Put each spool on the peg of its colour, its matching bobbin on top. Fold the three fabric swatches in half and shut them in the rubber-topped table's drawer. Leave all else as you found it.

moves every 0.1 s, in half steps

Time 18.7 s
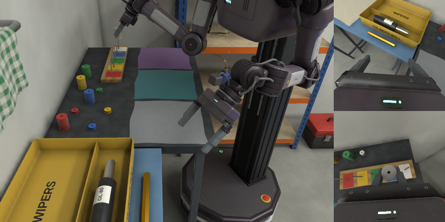C536 R437623585443582503506500600034e527612530 L515623393437571468455500589110e615610464

R488502578500508500500e447488516
R489500564501506502500e454488516
R492500545e466490512
R496498521e484494505
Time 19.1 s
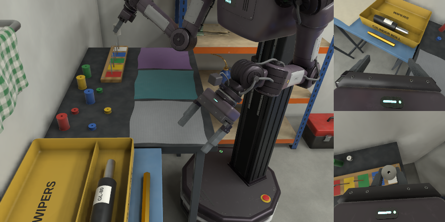C536 R434624599443582506510500599034e517609533 L515623393437571468455500589110e615610464

R502498503500500500500
hold
hold
hold
hold
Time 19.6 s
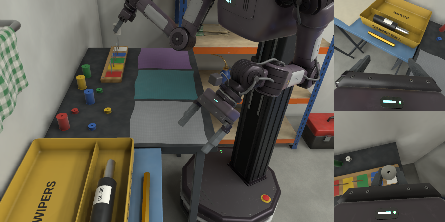C536 R434624600443582506510500599034e516609533 L515623393437571468455500589110e615610464

hold
hold
R503502500
R501508502
R500510500
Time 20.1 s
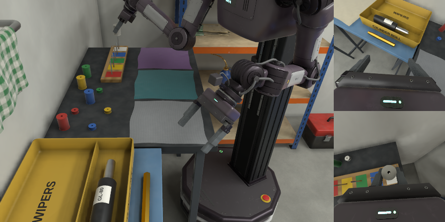C536 R434626600443582506510500599034e516609532 L515623393437571468455500589110e615610464

R500510500
R503508500
R504504499
R503504500
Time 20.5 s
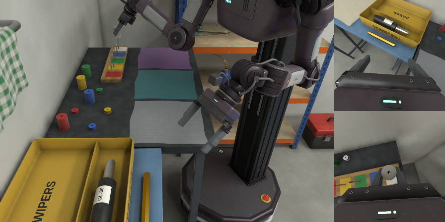C536 R434628600443582506510500599034e515608530 L515623393437571468455500589110e615610464

R503506500
R502508499
R502508499
R503512500
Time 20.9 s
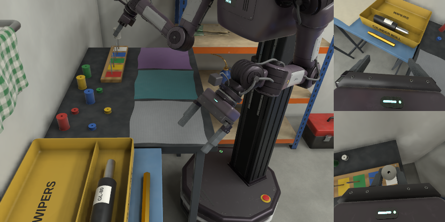C536 R434630600443582506510500599034e514607528 L515623393437571468455500589110e615610464

R504512499
R503506498
hold
hold
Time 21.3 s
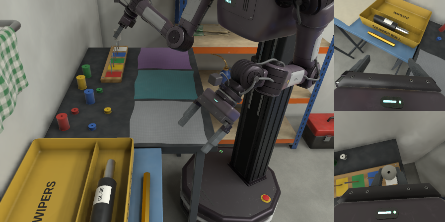C536 R434632600443582506510500599034e513606527 L515623393437571468455500589110e615610464

R502512499
R503528500
R502534499
R502534499
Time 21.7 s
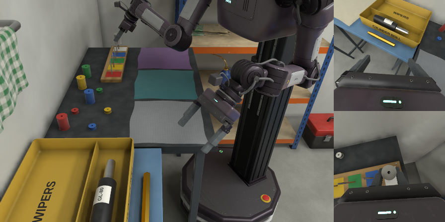C536 R434638600443582506510500599034e511604523 L515623393437571468455500589110e615610464

R503532500502500499500
R503528500
R504522499500500500500
R502514499
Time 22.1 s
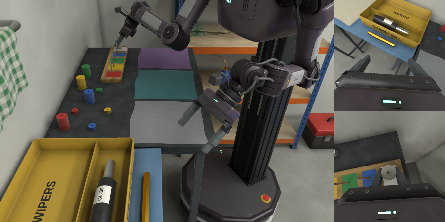C536 R434644600443582506510500599034e509602520 L515623393437571468455500589110e615610464

R503508500
R503504500
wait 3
R502498499500500500519
hold
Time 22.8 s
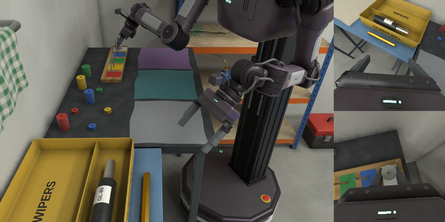C536 R434645600443582506510500599034e508601519 L515623393437571468455500589110e615610464

hold
hold
hold
R503496500
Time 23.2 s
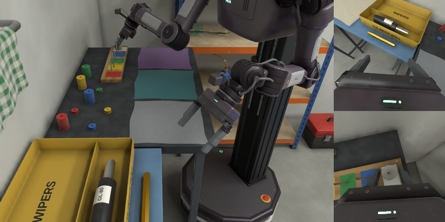C536 R434645600443582506510500599053e508601519 L515623393437571468455500589110e615610464

hold
R503498500
hold
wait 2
R506474501
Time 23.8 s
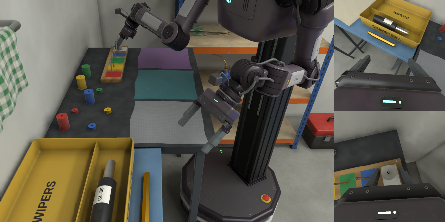C536 R434645600443582506510500599053e508601520 L515623393437571468455500589110e615610464

R510450500
R513442500
R508442497
R492434481498500501500
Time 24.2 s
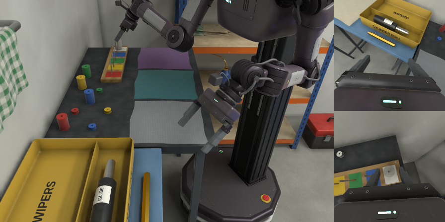C536 R436634600443582506510500599053e514606525 L516623393437571468455500589110e615610464

R481430459498498501503
R479454435500494500500
R483484420500492500500
R486498414498490501500
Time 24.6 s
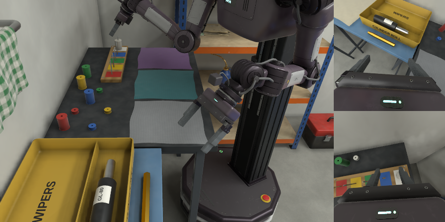C536 R431625587443582504507500600056e522611531 L515623393437571468455500589110e615610464

R486498414498490501500
R484496416500490500500
R484498416500490500500
R484498416500490503500
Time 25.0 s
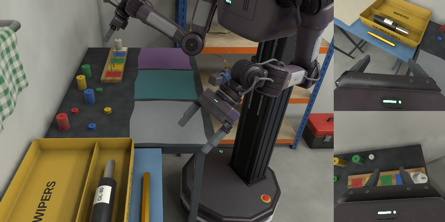C536 R428624568443582500500500600056e528612530 L515623393437571468455500589110e615610464

R484498416498490501500e505500493
R484498416500490500500e500500503
R484498416500490500500
R486498414500488500500
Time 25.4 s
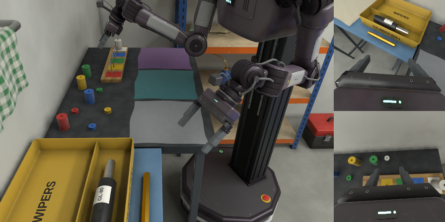C536 R424624549443582496492500600056e530613530 L515623393437571468455500589110e615610464

R487498416500490500500
R493502414500490500500
R501508410498490501500
R504508408498492501500
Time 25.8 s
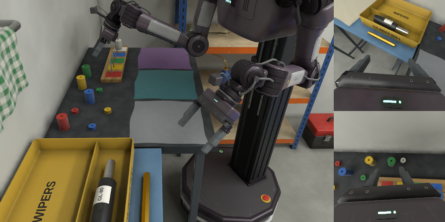C536 R422626530443582491485500599056e530612529 L515623393437571468455500589110e615610464

R504508408500492500500
R504510411500492500500
R502508409498492501500
R502508409498492501500e498494484
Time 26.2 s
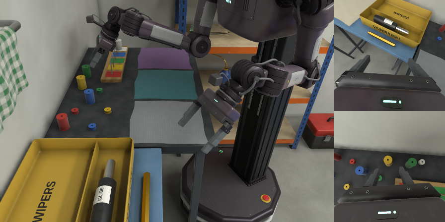C536 R422628510444582488479500598056e531612525 L516623393437571468455500589110e615610464

R505512409500492500500e494498499
R507522418500492500500e501502504
R509532421500492500500e510502500
R512538425500492500500e510500497
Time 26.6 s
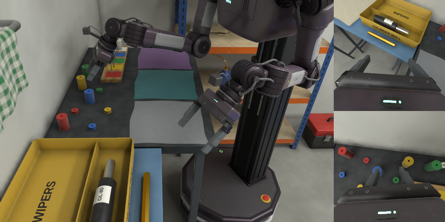C536 R423633490445582485473499596056e531612525 L516623393437571468455500589110e615610464

R510542429498494501500e507500499
R500558454498496501500e507504505
R489570483e508502501
R492556499e509500495
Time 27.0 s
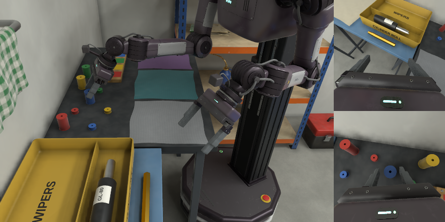C536 R423646480445582484471499596056e532612526 L516623393437571468455500589110e615610464

R498530504
R502512503
hold
hold
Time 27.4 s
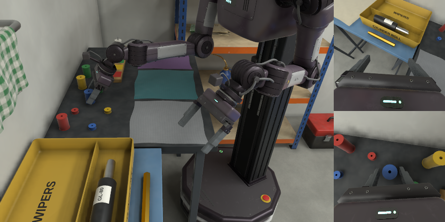C536 R423650480445582483470500596056e534612525 L516623393437571468455500589110e615610464

hold
hold
R500498503
R498498504
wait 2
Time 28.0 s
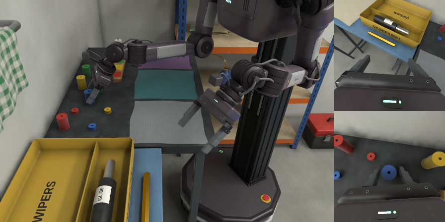C536 R422650480445582483470500596056e534612525 L516623393437571468455500589110e615610464

hold
R501498502500500500497
hold
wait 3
R501498502500500500497
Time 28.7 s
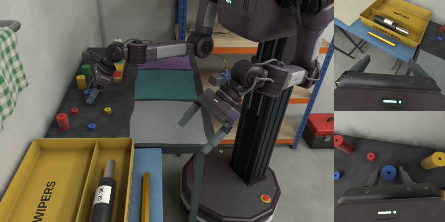C536 R422650480445582483470500596051e534612525 L516623393437571468455500589110e615610464

hold
R503498500500500500497
hold
R501498502500500500497
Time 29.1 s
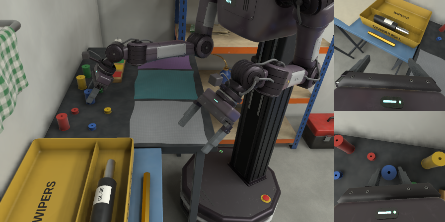C536 R423650480445582483470500596045e533612525 L516623393437571468455500589110e615610464

hold
R501500502500500500497
hold
R503498500500500500497
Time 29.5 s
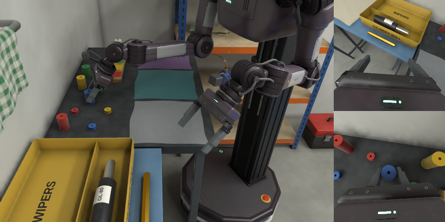C536 R423650480445582483470500596039e533612525 L516623393437571468455500589110e615610464

hold
R501498502498500501497
hold
R501498502500500500497
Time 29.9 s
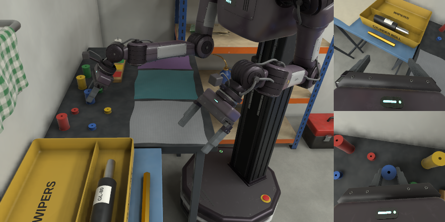C536 R423650480445582483470500596035e534612525 L516623393437571468455500589110e615610464

hold
R501498502500500500497
hold
R501498502500500500497
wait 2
R502456503
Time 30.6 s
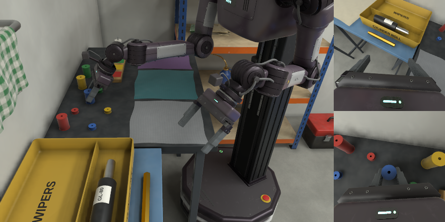C536 R423649481445582483470500596035e534612525 L516623393437571468455500589110e615610464

R502416509
R501418527499504498500
R502440544499506498500
R502450552500506500500
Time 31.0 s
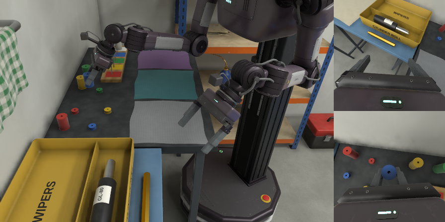C536 R423633487445582484473500596035e529613531 L516623393437571468455500589110e615610464

R504452553500508500500
R505450552500508500500
R505454555500508500500
R507470571500510500500
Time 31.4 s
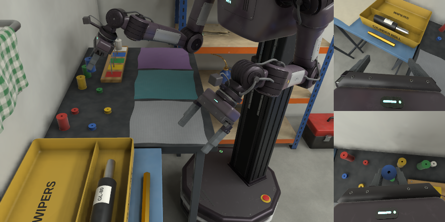C536 R423623499444582488479500598035e525613541 L516623393437571468455500589110e615610464

R510488587500512500500
R512496593500512500500
R512496593500512500500
R512496593501512502500
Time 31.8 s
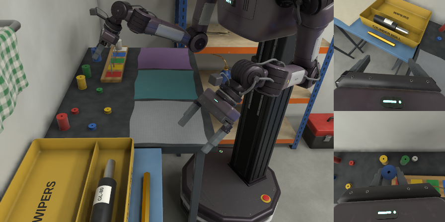C536 R426622520443582493488501599035e530614546 L516623393437571468455500589110e615610464

R512496593501512502500
R512494593502512499500
R512494593502512499500
R512496593500512500500
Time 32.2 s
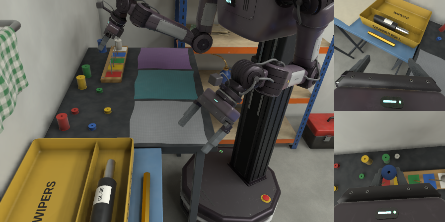C536 R428622540443582498497500600035e536615546 L515623393437571468455500589110e615610464

R513496591500512500500
R516498592500512500500
R519502592501512502500
R522504592501512502500
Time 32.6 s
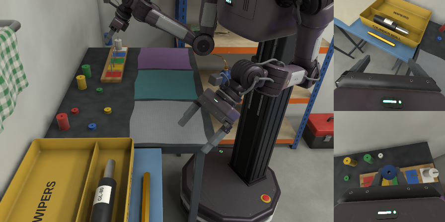C536 R431622560443582503506500600035e538615539 L515623393437571468455500589110e615610464

R522504592500510500500
R522504590502510499500
R520506586502510499500
R509504564500508500500
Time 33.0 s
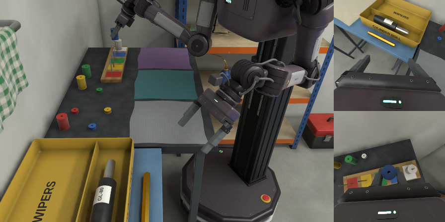C536 R435623580443582507513501599035e534614532 L515623393437571468455500589110e615610464

R500502536
R498500517
hold
hold
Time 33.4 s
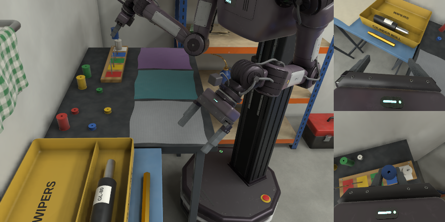C536 R434624583443582507514501599035e531613531 L515623393437571468455500589110e615610464

hold
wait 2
R503498498
hold
hold
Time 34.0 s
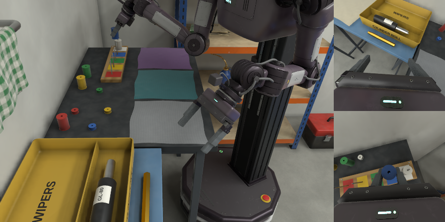C536 R434624583443582507514500599035e531613531 L515623393437571468455500589110e615610464

hold
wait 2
Re509500493
hold
hold
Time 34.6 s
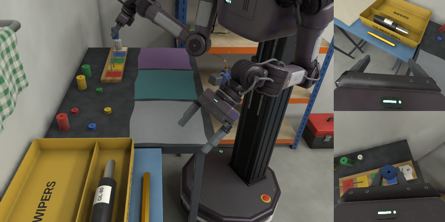C536 R434624583444582508514500599035e533613530 L516623393437571468455500589110e615610464

hold
Re503500490
hold
hold
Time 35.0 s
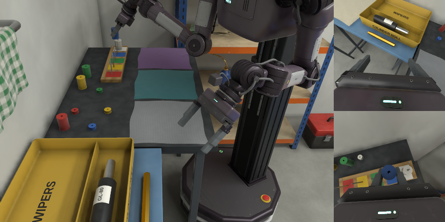C536 R434624582444582507514500599035e533613529 L515623393437571468455500589110e615611464

hold
Re490498500
hold
Re484498505
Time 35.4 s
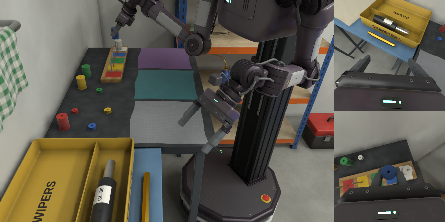C536 R434624582443582508514500599035e532613529 L515623393437571468455500589110e615610464

R504502499
R504510499501498502500
R504514499
R504514499
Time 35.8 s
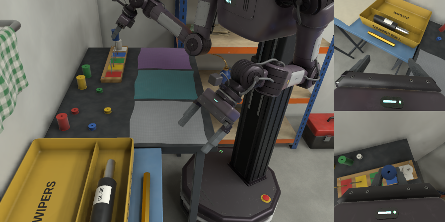C536 R435626583443582508513500599035e532613529 L515623393437571468455500589110e615610464

R503510500
R502506499
R502504499
R503506500e505504516
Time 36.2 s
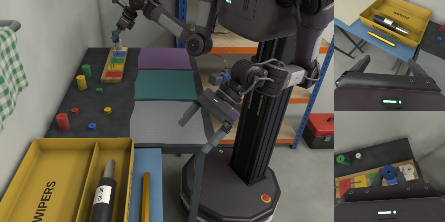C536 R435628582443582508513500599035e534613530 L515623393437571468455500589110e615610464

R503508500e508504517
R504510502
R503512500
R502518499
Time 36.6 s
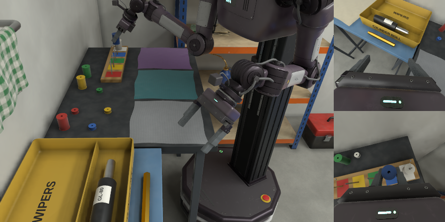C536 R435631583443582508513500599035e535614532 L515623393437571468455500589110e615610464

R502522499
R503526500
R503530500
R503532500
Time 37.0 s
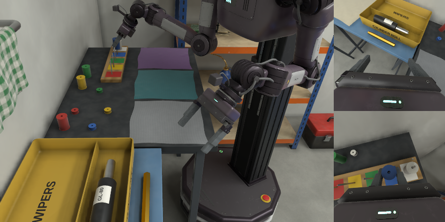C536 R435638583443582508513500599035e540615536 L516623393437571468455500589110e615610464

R503530500
R503528500
R502524499
R502516499
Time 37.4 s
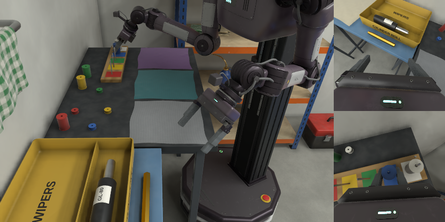C536 R435644582443582508513500599035e543615539 L515623393437571468455500589110e615610464

R503508500
R503504500
R502502499
hold
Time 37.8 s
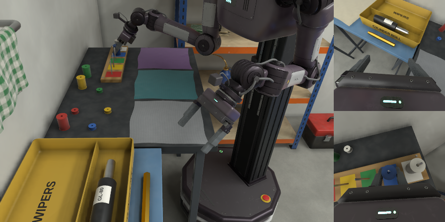C536 R435645583443582508513500599035e544615539 L515623393437571468455500589110e615610464

R503498500
hold
hold
R502498499500500500519
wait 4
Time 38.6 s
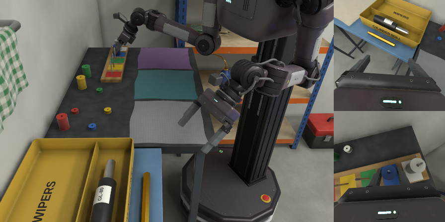C536 R435646582443582508513500599050e544615539 L515623393437571468455500589110e615610464

hold
hold
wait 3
R506474501
R510450500
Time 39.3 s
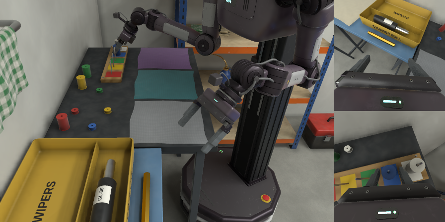C536 R435644583443582508513500599054e543615538 L515623393437571468455500589110e615610464

R512442499500502500500
R509444495
R495434481500496500500
R482428461500492500503
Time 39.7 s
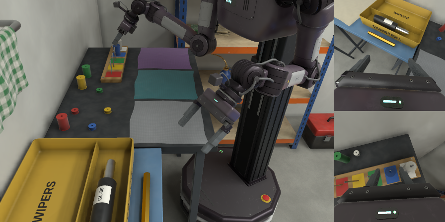C536 R436630581443582507512500599054e536614532 L516623393437571468455500589110e615610464

R476452437500490500500
R478482420500488500500
R482498412500488500500
R482500412500488500500
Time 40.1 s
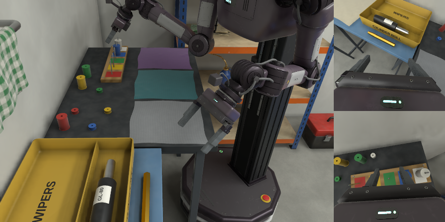C536 R431624564443582503504499600057e537614534 L515623393437571468455500589110e615610464

R481500411498486501500
R480498409498486501500
R481498411500488500500
R480498414500486500500
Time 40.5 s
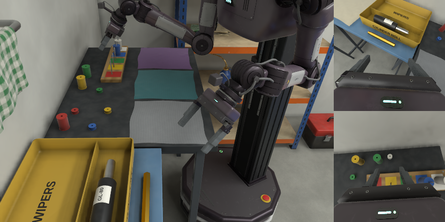C536 R426624545443582498495499600057e538615542 L515623393437571468455500589110e615610464

R482498412498486501500
R481498411498488501500
R485502410500486500500
R487504409500486500500
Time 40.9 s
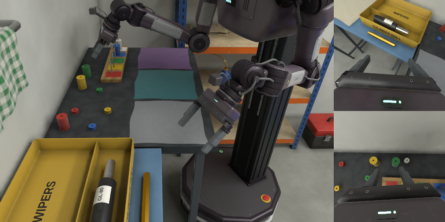C536 R422625525443582492485499599057e533615547 L515623393437571468455500589110e615610464

R488506407498488501500
R490508406498488501500
R491508408500486500500
R490506409500486500500
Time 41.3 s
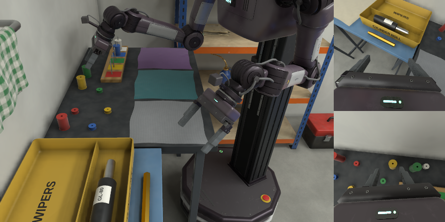C536 R419627504444582486475499597057e525613549 L516623393437571468455500589110e615610464

R490506406498488501500
R491508408498488501500
R490508409500488500500
R490506409500488500500
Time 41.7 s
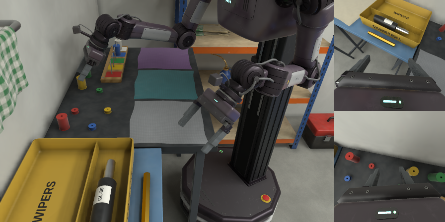C536 R416629484446582482467499594057e516610545 L516623393437571468455500589110e616610464

R490506406498486501500
R491508408497486500500
R491508408499488498500
R492508409500488500500
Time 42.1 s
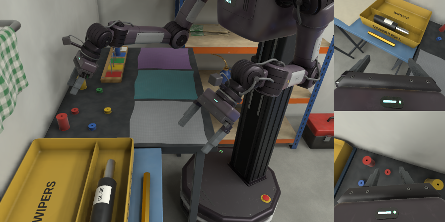C536 R414631463448582476458500591057e508605536 L516623393437571468455500589110e616610464

R493514417498490501500
R495522425498492501500
R496526430500492500500
R495530432500492500500
